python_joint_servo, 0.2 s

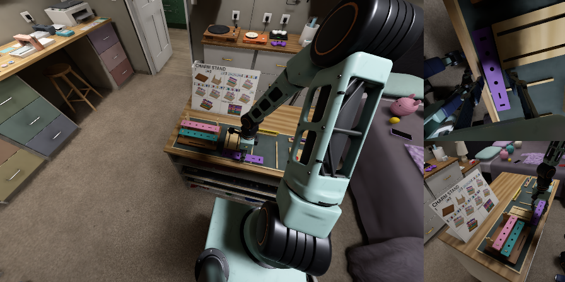R joints 4 39 19 127 -41 22 -39, 394 74 41, -1 -5 -100, 100 0 -1, 59. Torso joints 406. Base. Camera -11 152 730, 54 13 -83, 23 -97 0
arm.servo_j([0.062, 0.679, 0.334, 2.208, -0.724, 0.390, -0.677])
arm.gripper.move(0.059)
torso.move(0.406)
base.move(0.000, 0.000, 0.000)

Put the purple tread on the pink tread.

arm.servo_j([0.046, 0.695, 0.312, 2.206, -0.739, 0.370, -0.664])
